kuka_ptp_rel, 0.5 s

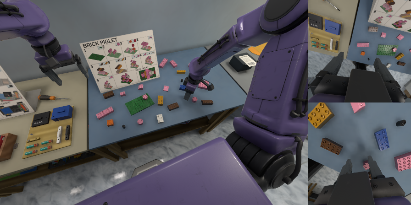R joints 145 22 -12 115 -13 -32 -35, 429 -376 62, 1 1 -100, 64 -77 0, 50. L joints 148 -3 14 79 18 -82 38, 561 146 282, 0 0 -100, 0 -100 0, 94. Torso joints 715. Base. Camera 114 -27 637, 50 -21 -84, -38 -92 0

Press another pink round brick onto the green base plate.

R: PTP_REL {A1 -0.32, A2 3.72, A3 -2.63, A4 -0.80, A5 -3.18, A6 0.95, A7 -4.98}
